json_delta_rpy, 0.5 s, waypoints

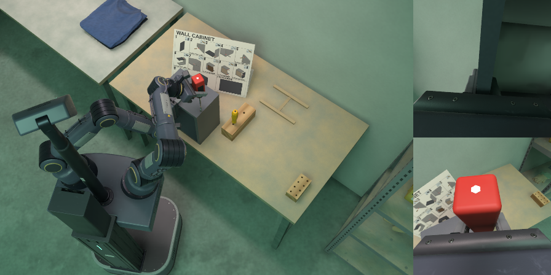R 412 -373 448, 47 -63 -62, -80 -60 0, 42. L 479 -276 272, 87 -50 0, 0 0 -100, 16. Base. Camera -528 -621 1924, 44 11 -89, 17 -98 -4

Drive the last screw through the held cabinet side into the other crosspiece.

{"right": {"position": {"x": -1.0, "y": 0.7, "z": -11.3}, "rotation": {"roll": 0.3, "pitch": -0.2, "yaw": 0.0}, "grip": 0.29}, "left": {"position": {"x": -0.2, "y": 0.2, "z": 1.5}, "rotation": {"roll": 0.1, "pitch": -0.1, "yaw": -0.1}, "grip": 0.00}}
